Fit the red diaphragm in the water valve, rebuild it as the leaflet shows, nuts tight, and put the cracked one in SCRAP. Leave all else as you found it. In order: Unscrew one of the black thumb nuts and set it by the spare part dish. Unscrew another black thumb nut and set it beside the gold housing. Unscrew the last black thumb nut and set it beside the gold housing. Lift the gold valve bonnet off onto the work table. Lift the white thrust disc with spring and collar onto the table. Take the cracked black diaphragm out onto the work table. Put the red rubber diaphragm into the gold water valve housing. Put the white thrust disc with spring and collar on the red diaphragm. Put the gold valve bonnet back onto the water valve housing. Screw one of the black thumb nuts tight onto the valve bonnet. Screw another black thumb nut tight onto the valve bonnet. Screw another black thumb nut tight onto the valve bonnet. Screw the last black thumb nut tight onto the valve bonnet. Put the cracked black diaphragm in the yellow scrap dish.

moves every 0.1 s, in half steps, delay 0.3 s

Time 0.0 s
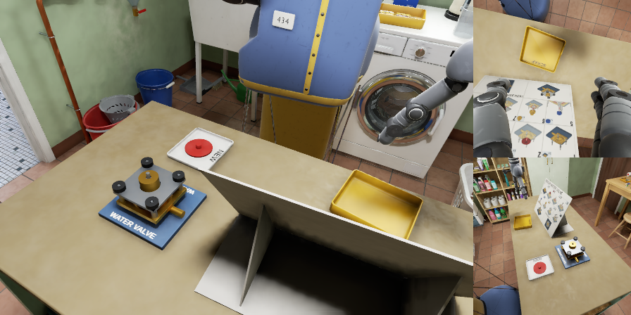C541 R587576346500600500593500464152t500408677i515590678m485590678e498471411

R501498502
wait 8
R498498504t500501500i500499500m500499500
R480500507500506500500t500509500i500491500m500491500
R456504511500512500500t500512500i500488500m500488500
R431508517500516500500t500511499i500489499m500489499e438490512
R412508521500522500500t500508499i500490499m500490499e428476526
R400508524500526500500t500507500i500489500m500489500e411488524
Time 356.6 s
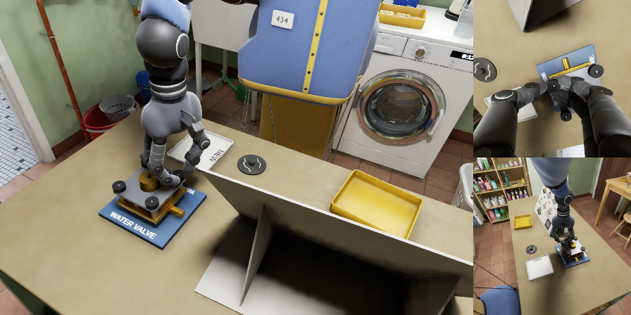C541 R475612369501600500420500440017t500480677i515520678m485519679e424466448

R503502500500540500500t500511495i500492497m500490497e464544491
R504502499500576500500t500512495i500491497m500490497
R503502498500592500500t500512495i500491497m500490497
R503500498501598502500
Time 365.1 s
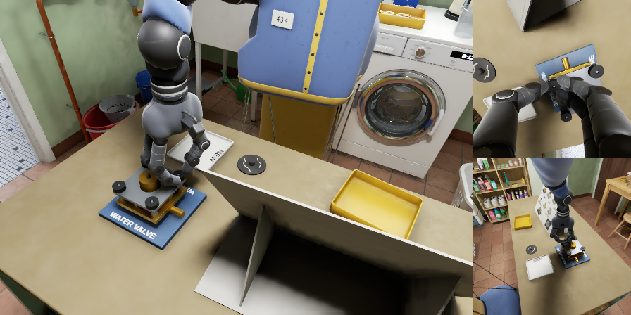C541 R475612369500600499419500441014t500482676i515518678m485519678e422468447

R502502499500602500500e478528493
R500502500500600500500
R500502500500600500500
R500502500500600500500e481528494
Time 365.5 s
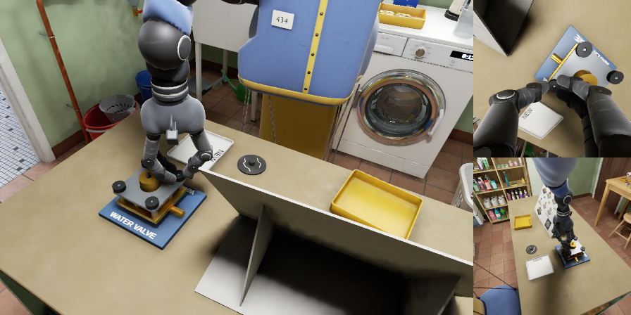C541 R476612368500600499400500502013t500483676i515518677m485519678e418473447

R500502503501600502500
R500502503501600502500
R500502503501602502500e483528493
R500502503501602502500
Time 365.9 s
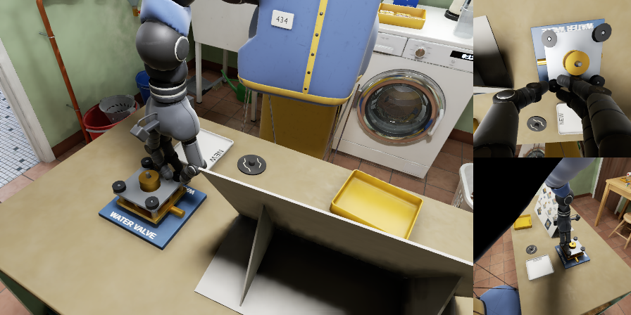C541 R475612367500600499428501569013t500483676i515517677m485519678e414478446

R501502504501600502500e485526493
R501502504500600500500
R501502504500600500500e485526496
R501502504501600502500
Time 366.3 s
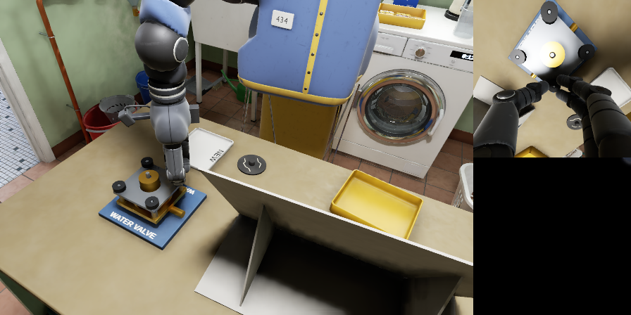C541 R474612367500600500494500600013t500483676i515517677m485518678e411483445

R503502505501600502500
R502502506501600502500e484528494
R502502506500600500500
R503502505500598500500e488524496
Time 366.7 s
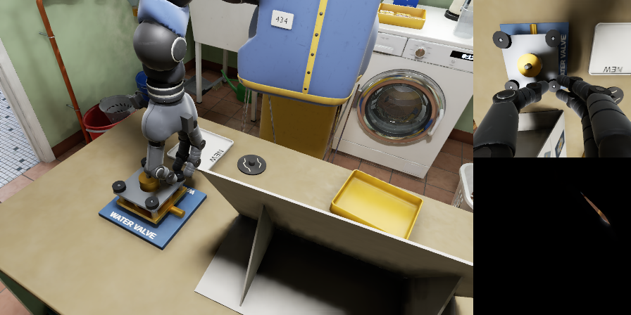C541 R474612368500600500563500577013t500483676i515517677m485518678e407487445

R503502505502596499500
R505502504502596499500
R505502504500596500500e489524495
R506502505501596502500
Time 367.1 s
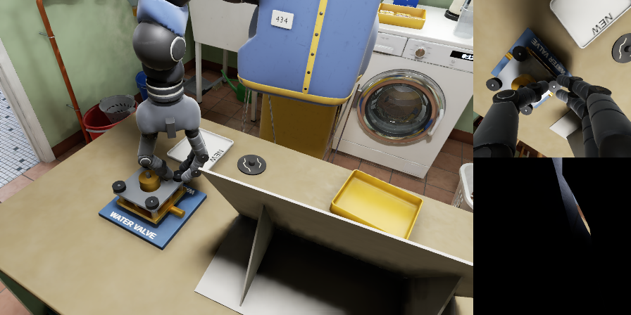C541 R474612368500600500599500515013t500483676i515517677m485518678e404492445

R507502503501596502500e489522495
R507502503500596500500
R505502504500596500500e489524498
R507502503500596500500
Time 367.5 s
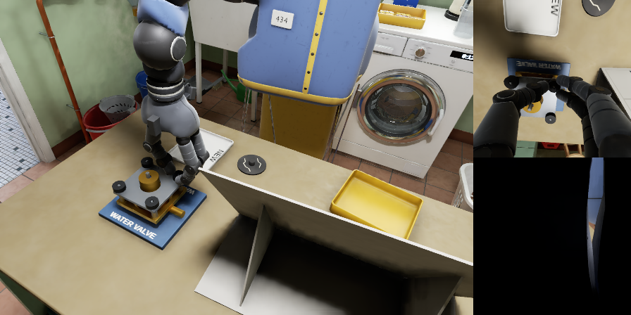C541 R474612369500600500584500446013t500483676i515517677m485518678e402496444

R506502501500596500500e489522498
R506502501500596500500i500495498
R506502501500586500500e492520499
R503502500500552500500
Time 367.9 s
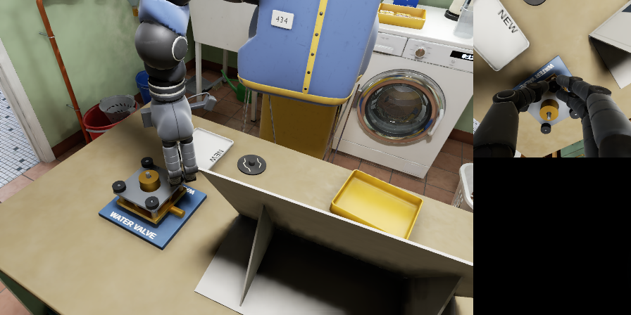C541 R474612369500600500528500404013t500483676i515517677m485518678e400500444

hold
R503502500
hold
Rt500508497i500496499m500494498
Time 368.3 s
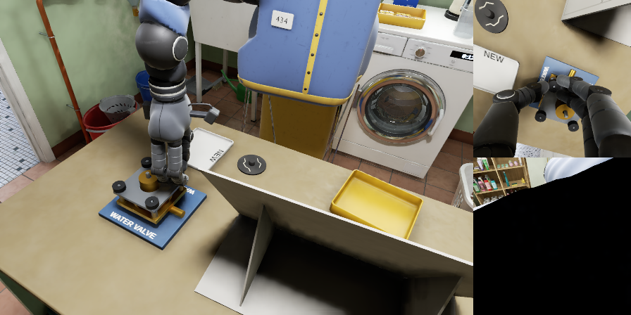C541 R475612369501600500480500402013t500483676i515517677m485518678e400503443

R503498500t500502499i500499500m500498500e500494503
R503496500t500499500i500501500m500501500e503484505
R503492500t500498500i500502500m500502500e505480507
R501488502500492500500t500497500i500504500m500504500e506476508
R501488502500458500500t500496500i500504500m500504500e506476508
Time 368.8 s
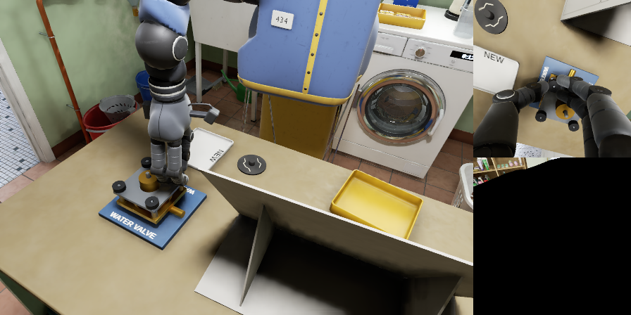C541 R475612369501600500480500402014t500482676i515518678m485519678e400502443

R501490502500424500500t500495500m500502500e506480508
R501490502500408500500m500501500e505482507
R501492502500406500500i500501500e505486504
R500496500500406500500e507484503
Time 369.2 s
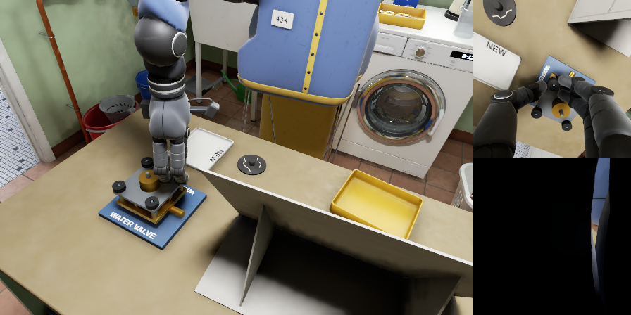C541 R475611369501600500501500400022t500478677i515521678m485523678e402496444

R500498500500404500500i500501500
R502496499500406500500e508484504
R502498499500406500500
R502496499500404500500e511482502
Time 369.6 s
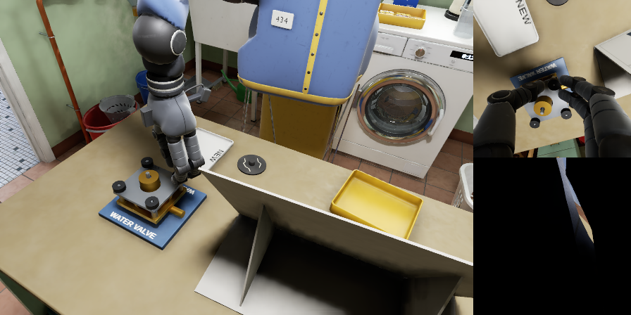C541 R474610369500600501566500425025t500475677i515523678m485523678e404492445

R502496499500408500500e502496499
R502498499500412500500
R502500499500412500500
R503498498500408500500e510484500
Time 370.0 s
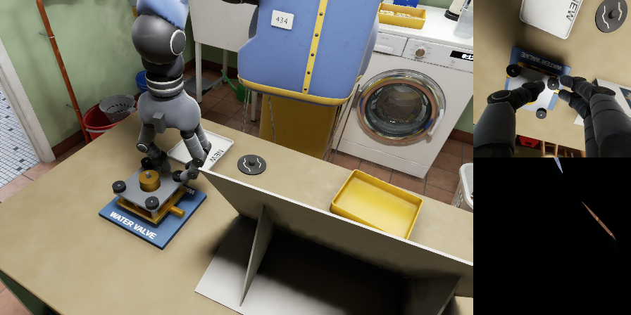C541 R474610368500600501599500486025t500475677i515523678m485523678e406488446

R504496499500404500500
R506496501500402500500e514480502
R504496499500402500500
R504496499500402500500e512482504
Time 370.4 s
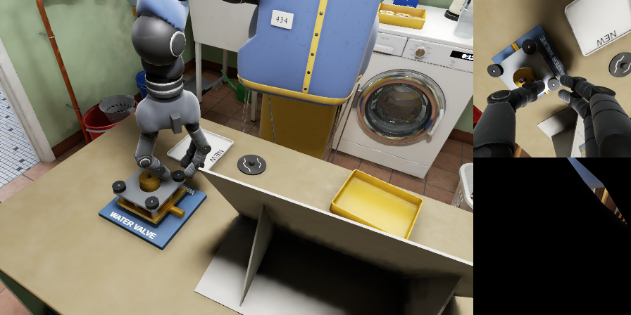C541 R474610368500600501585500553025t500475677i515523678m485523678e408486446

R504498499499402498500
R506498501499400498500e512480504
R504498502500402500500
R506496501498402501500
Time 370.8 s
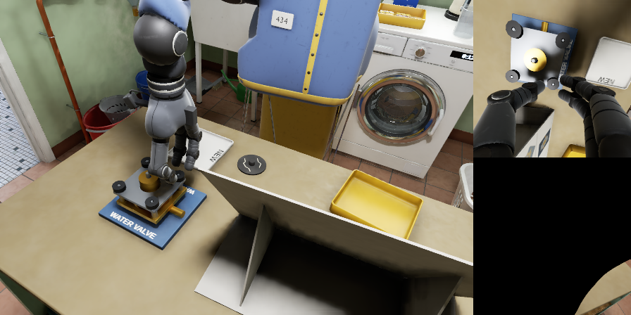C541 R474610368499600500527500596025t500475677i515523678m485523678e411481446

R504496502500402500500e515480504
R505496504500400500500
R505498504500402500500e515480504
R505498504499402498500
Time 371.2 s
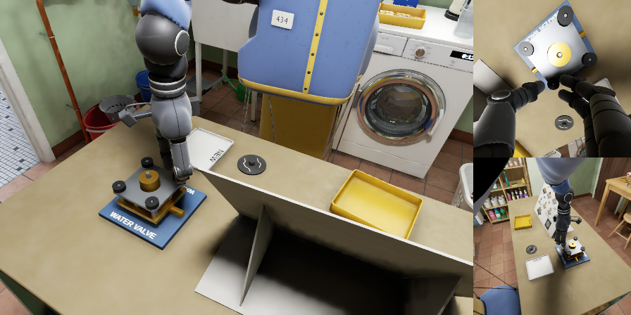C541 R475610368499600500455500589025t500475677i515523678m485523678e415476447

R502498503499402498500e516480506
R502496503500400500500
R505496504500400500500
R502502503500400500500
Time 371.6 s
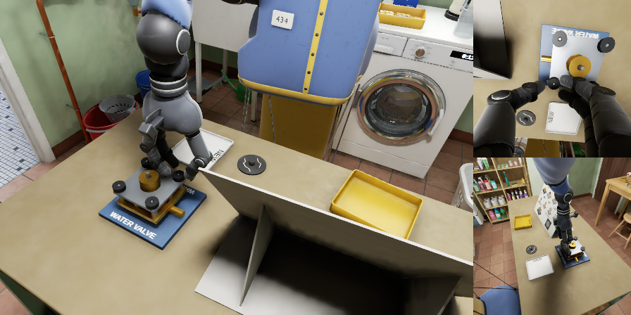C541 R475610368500600499406500535025t500475677i515523678m485523678e419471448

R500506503500402500500e519484499
R500506503500424500500
R504500502500462500500
hold
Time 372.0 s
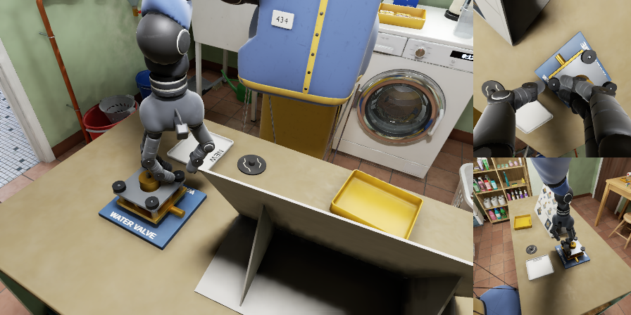C541 R475611368500600500408500462025t500475677i515523678m485523678e423466448

hold
R501502502t500504500i500497500m500496500e488514496
R503506500t500505500i500490500e480524492
R503506500t500505500m500496500e477528492
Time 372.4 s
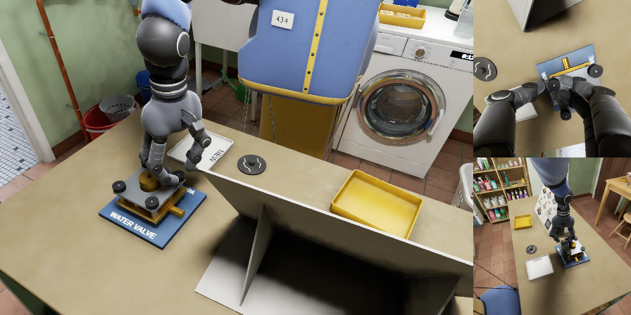C541 R475611369500600500421500439025t500475677i515523678m485523678e426464448

R503504500t500505500i500496500m500496500e478526493
Rt500505500i500502500m500502501e478526493
R504502502500506500500t500503499i500497499m500499500e471532494
R504502502500540500500t500506497i500492498m500496499e463544492
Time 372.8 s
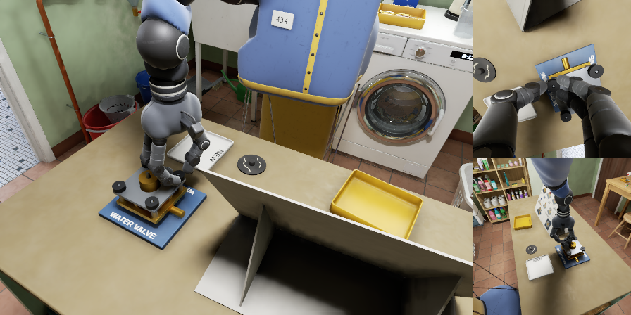C541 R475612369500600500420500439016t500480677i515518678m485518677e423467448

R503502500500576500500t500510495i500488496m500491497
R502502499500594500500
R504502499500600500500e481528491
R504502499500600500500i500491497
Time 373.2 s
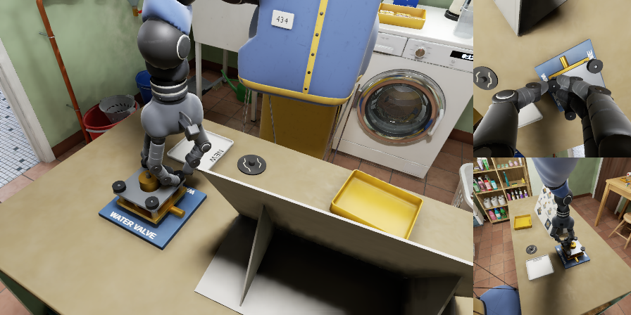C541 R475612369500600499410500456014t500482676i515517678m485518678e417473447

R503502500500600500500
R502502499500602500500e484528492
R502502499500600500500
R503502500501600502500
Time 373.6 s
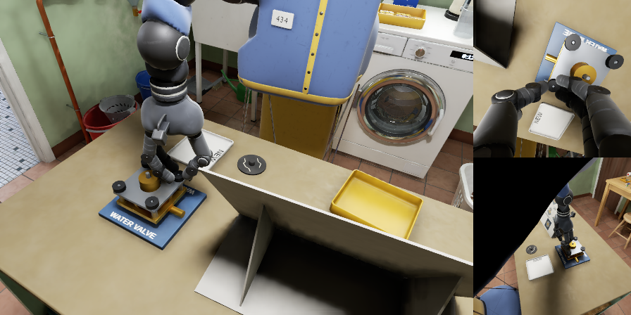C541 R475612368500600499404500527012t500482676i515516678m485517677e413478446

R500502500501600502500e487528492
R500502500500602500500
R501500502500600500500e485526496
R501502502500600500500
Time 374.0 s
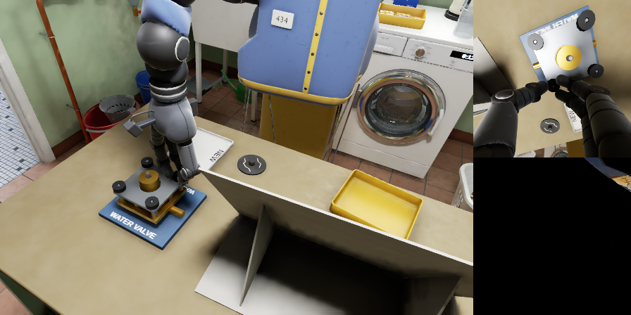C541 R475612368500600500448500586012t500482676i515516678m485517677e410484445

R501502502501598502500e487524495
R501500502500596500500e492516496
R500502503500592500500e496508498
R501502504500592500500
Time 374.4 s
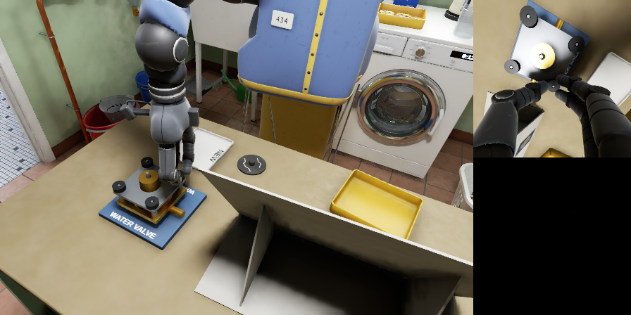C541 R474612368500600500520500598012t500482676i515516678m485517677e407488445

R501502504501594502500e490520497
R501502504501594502500
R502500503500596500500e488524496
R503502505500596500500
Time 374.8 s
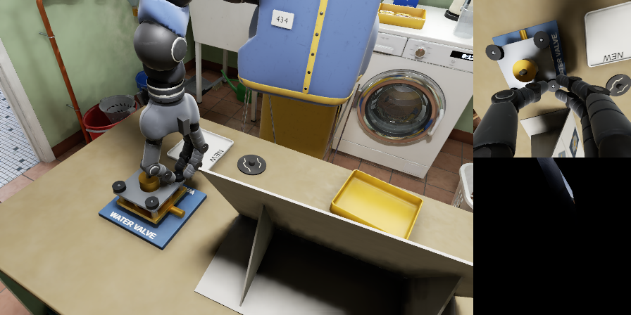C541 R474612368500600500577500563012t500482676i515516678m485517677e405490445

R503502505500596500500e488524496
R502502503500598500500t500506498i500497499m500494498
R504502502501598502500t500501500i500502501m500495498
R504504502501598502500e489526495
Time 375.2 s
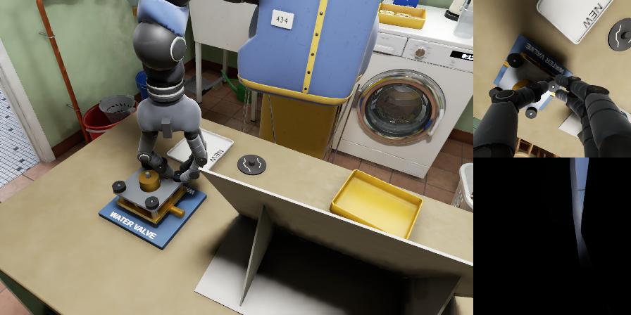C541 R474612369500600500600500498010t500483675i515513677m485518677e403494444

R504504502500596500500e492520499
R503504500500596500500i500506502
R503504500500596500500e490522497
R503504500501598502500t500503499
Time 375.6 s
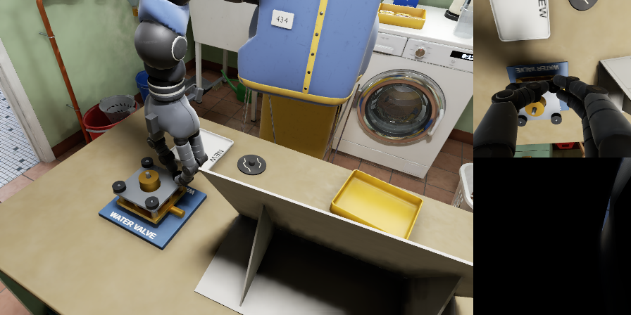C541 R474612369500600501574500433010t500483675i515511676m485519678e401498444

R501504502501598502500i500506503
R504502502498586501500i500502501e492520499
R501502502498552501500
hold
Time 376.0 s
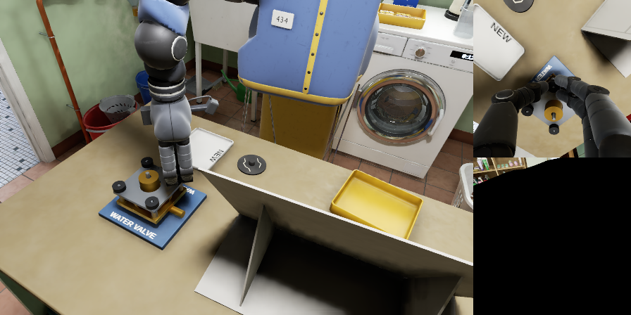C541 R475612369501600501511501401012t500482676i515514677m485519677e400502443

hold
R502502503501502502500t500502500i500500501
R502500503t500501500m500498499e503492500
R501498502t500499500i500501500m500501500e505482504
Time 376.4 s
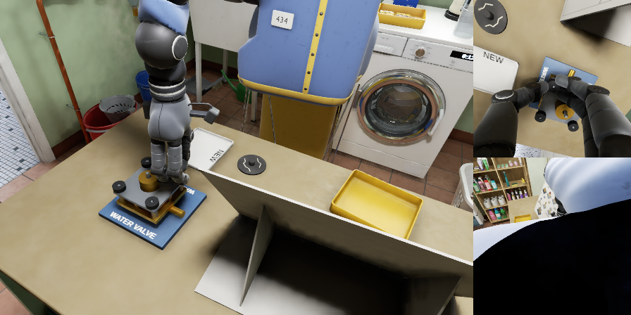C541 R475612369501600500480500402012t500482676i515515677m485518677e399504443

R501494502t500498500i500502500m500502500e506478505
R501490502t500497500i500504500m500503500e507474507
R501480502t500496500i500504500m500503500e513462511
R502468503m500501500e516452516
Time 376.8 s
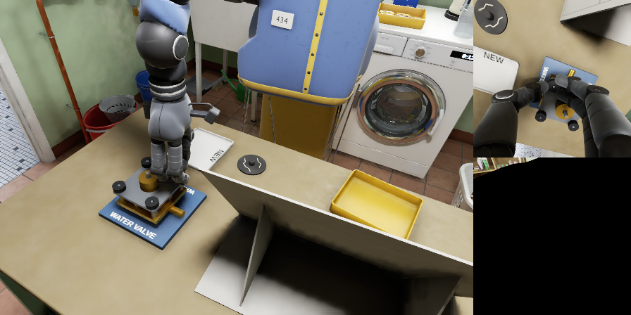C541 R475612369501600500479500402014t500481676i515515678m485520677e400502443

R504462502t500497500i500505500m500501500e512460516
R504460502e506474513
R503466500m500501501e501486509
R502474499i500502501e500492507
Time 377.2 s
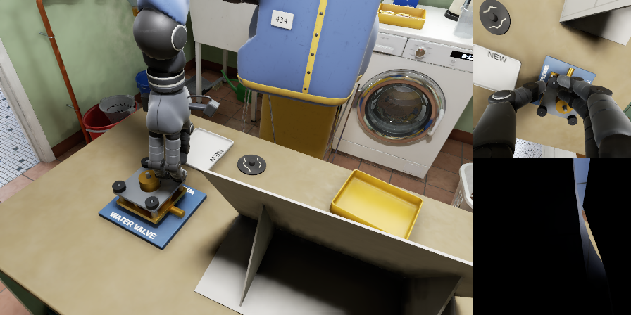C541 R475607369500600500479500402021t500477676i515519677m485522677e403493446

R503484500e500498503
R504492502500500500500t500499501e498502501
Re497502500
R503498500
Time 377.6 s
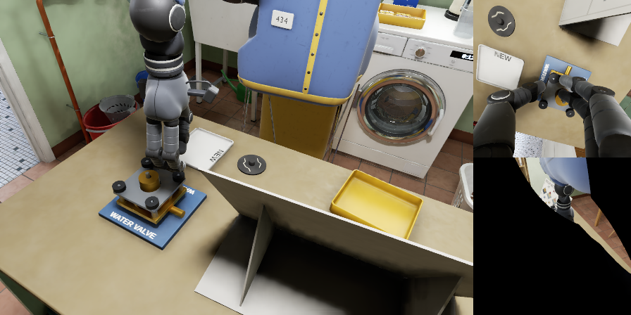C541 R475601369500600500479500402025t500476676i515523678m485523678e404488448

hold
hold
Rt500497501i500503501m500504501
Rt500481506i500519505m500520505
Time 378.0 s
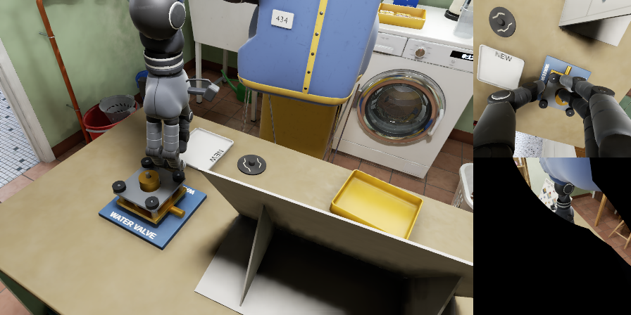C541 R475601369501600500479500402026t500475677i515523678m485523678e404488448

Rt500460506i500543505m500542505
Rt500444500i500552501m500557500
Rt500451494i500548495m500544496
Rm500529494
hold
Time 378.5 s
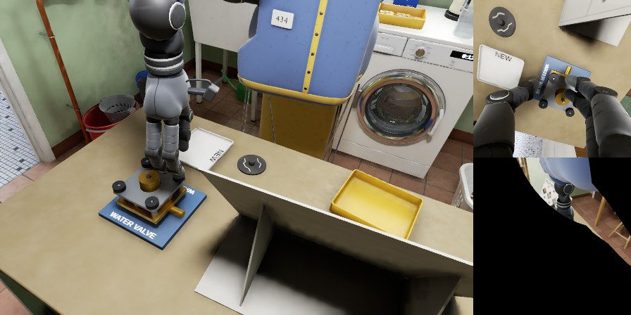C541 R475601369501600500479500402063t500456683i515542684m485542683e404488448

Rt500496498i500505498
Rt500499499
R513498508500494500500t500508499i500493499m500492499
R531498522500482500500t500512500i500488499m500488499
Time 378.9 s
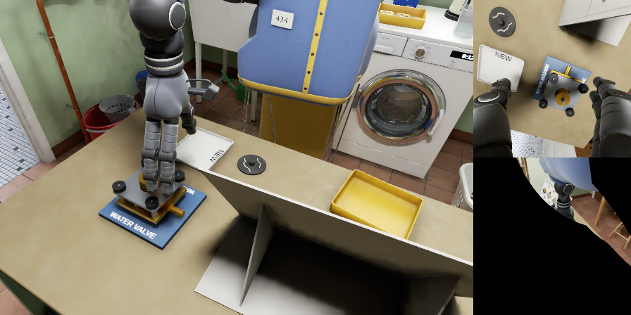C541 R475601369501600500479500402152t500409677i515589679m485589679e404488448

R545500536500474500500t500512500i500489499m500490499
R553500544500468500500t500510500i500489500m500490500
R557500546500466500500t500507500i500488500m500488500e514490495
R558498544500466500500t500506500i500488500m500488500e517486493
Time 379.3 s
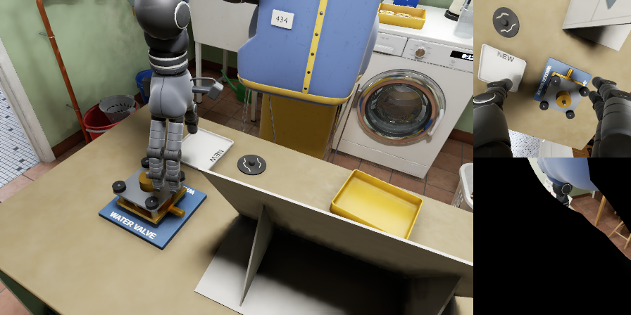C541 R478601371501600500485500401145t500415677i515582679m485582679e405487448

R558498544502466499500t500506500i500488500m500489500e516490491
R560498546502464499500t500507500i500488500m500489500e516492488
R558500547502464499500t500507500i500488500m500488500e516494488
R557500546502466499500t500508500i500488500m500488500e515494487
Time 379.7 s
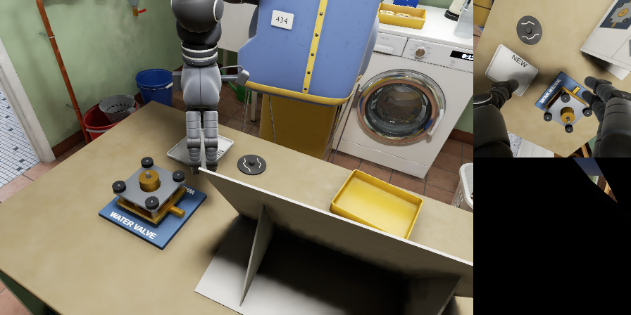C541 R489602380500600500510500400120t500426677i515568678m485569678e408484446

R558502544502466499500t500509500i500488498m500488500e520494483
R560502546500464500500t500509500i500488493m500488495e522492482
R554512542500460500500t500509500i500488488m500488490e521500478
R545532536502458499500t500509499i500487484m500487483e518512470
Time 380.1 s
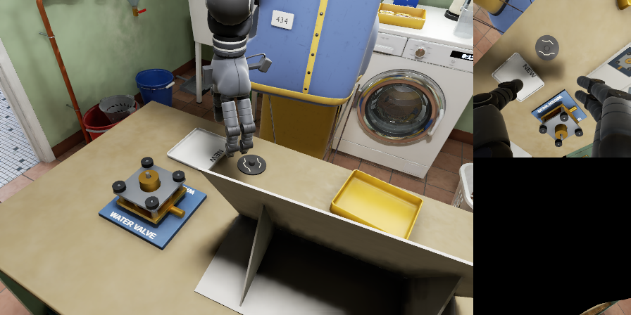C541 R501602390500600500536500407098t500435677i515554678m485555678e413482444

R529552524502458499500t500509499i500489489m500489487e510526466
R515564511502460499500t500511492i500490494m500490492e505538465
R505564504502468499500t500512487i500491498m500490497e498544470
R504558502500478500500t500513484i500494499m500494499e496542471
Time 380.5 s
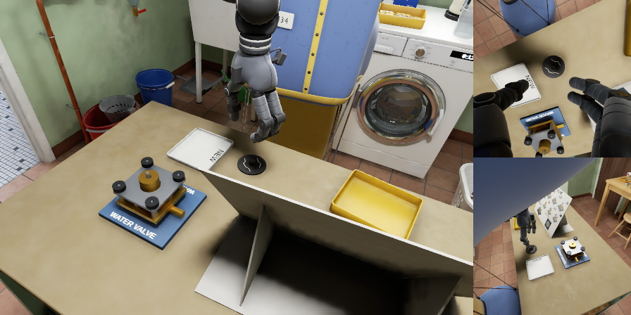C541 R513606399500600500561500421069t500446677i515537666m485538668e419481438

R502542503499488498500t500512489m500495500e495532482
R503520500t500509494i500499500m500498500
R501504502t500507498
Rt500505500
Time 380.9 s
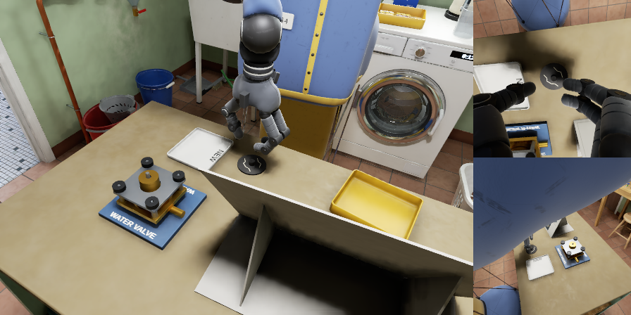C541 R514620400500600501579501438042t500461664i515526660m485527660e421488430

Rt500495502i500499500m500499500
Rt500502500
Rt500503500
R503498500
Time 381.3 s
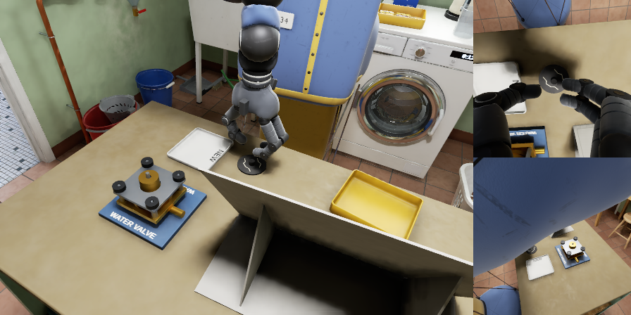C541 R514622400501600501580500440031t500472658i515525660m485525660e420490429

Rm500501500
R503510500m500499500
R504530502t500502498i500498499m500497499
R504544502t500501499i500499500m500499500
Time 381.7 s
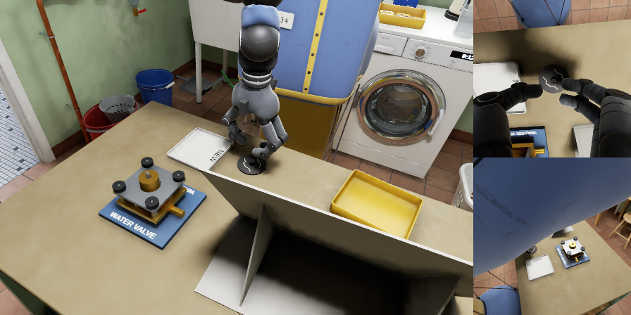C541 R514622400501600501580500440028t500473659i515524660m485524660e420490429

R503552500t500504498i500497499m500497499
R501542502t500500501i500500501m500499500
R502522503498500501500t500503499i500498499m500497499
R504506502t500499502i500500501m500501501e503500498
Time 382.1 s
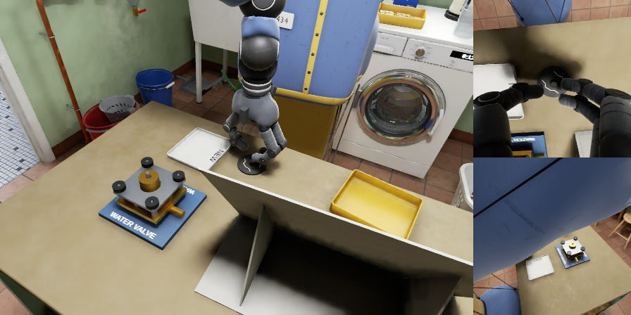C541 R514628400501600501580500440025t500475658i515523659m485522660e421495426

R504500502t500500501e503498500
Rt500499501
Rm500501500
hold
